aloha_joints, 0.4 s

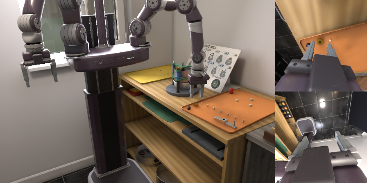R joints 43 -2 33 113 0 36 -43, 274 -390 299, 0 0 -100, 0 -100 0, 94. L joints 38 37 46 88 -3 9 123, 320 391 70, -1 0 -100, 37 93 -1, 44. Torso joints 873. Base. Camera 1229 -448 572, -83 42 -36, 47 88 -5
[0.658, 0.651, 0.807, 1.540, -0.051, 0.155, 2.150, 0.47, 0.757, -0.028, 0.573, 1.976, 0.000, 0.622, -0.757, 1.00, 0.873, 0.000, 0.000, 0.000]

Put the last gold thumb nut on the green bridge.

[0.630, 0.676, 0.809, 1.519, -0.010, 0.146, 2.278, 0.47, 0.757, -0.028, 0.572, 1.976, 0.000, 0.623, -0.757, 1.00, 0.873, 0.000, 0.000, 0.000]
